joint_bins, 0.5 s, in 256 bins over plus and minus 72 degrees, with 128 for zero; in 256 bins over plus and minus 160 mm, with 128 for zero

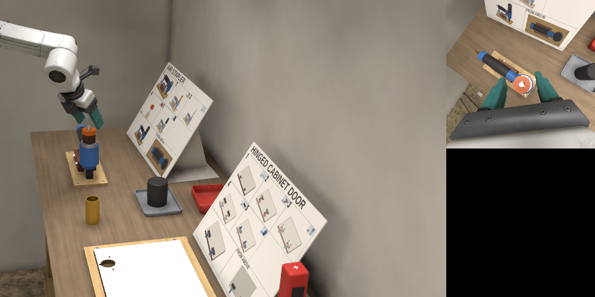R joints -89 81 105 110 -46 -64 113, 755 290 200, 44 30 -84, 57 -82 0, 60. Torso joints 559. Base. Camera 243 -1468 909, 44 81 -39, 89 -45 7

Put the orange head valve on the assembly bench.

129 125 131 125 132 130 128 53 128 128 128 128
